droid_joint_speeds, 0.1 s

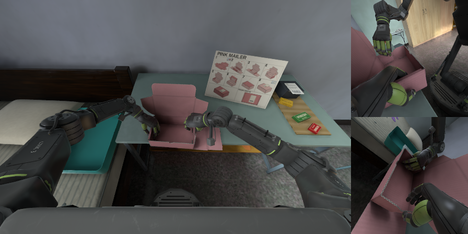R joints 37 39 -56 107 50 -58 -23, 457 -96 854, 24 -11 -97, 31 95 -3, 27, tips 15 26 124, 21 68 126, 4 68 125, -13 69 122, -27 71 109. L joints 63 27 -93 51 131 -76 -85, 443 133 803, -37 -8 -92, 14 98 -14, 3, tips 18 -40 123, 23 -58 124, 4 -57 123, -13 -57 120, -27 -59 109. Torso joints 472. Base. Head 0 53. Camera 99 0 1433, 60 0 -80, 0 -100 0

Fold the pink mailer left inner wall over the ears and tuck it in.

[-0.46, 0.48, 0.35, 0.77, -0.42, 0.31, 0.64, 0.65, 0.000, -0.009, -0.002, 0.000, 0.012, -0.001, 0.000, 0.023, -0.005, -0.001, 0.019, -0.001, 0.000, 0.023, 0.000, 0.00, -0.01, 0.00, -0.01, 0.00, -0.01, 0.00, 1.00, 0.000, 0.000, 0.000, 0.000, 0.000, 0.000, 0.000, 0.000, 0.000, 0.000, 0.000, 0.000, 0.000, 0.000, 0.000, 0.000, 0.000, 0.000, 0.00, 0.00, 0.00]
